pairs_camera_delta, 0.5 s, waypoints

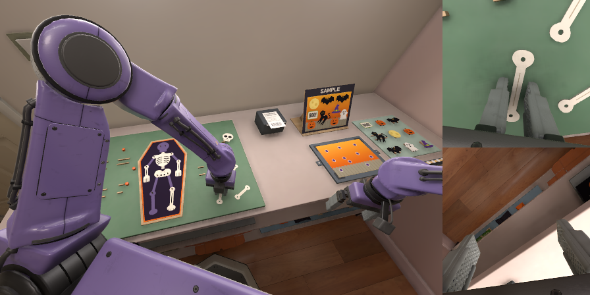R 390 194 503, 0 64 77, -96 -22 18, 94. L -1 166 623, 0 64 77, 99 11 -9, 22. Base. Head 16 50. Camera 1409, 0 -64 -77

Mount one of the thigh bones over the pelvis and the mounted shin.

R: position x=+0 y=+0 z=+0 | L: position x=+0 y=+1 z=+2 rotation rx=+0.2 ry=+0.0 rz=+0.0 grip=-22 | base forward=+0 left=+0 turn_left=+0.0
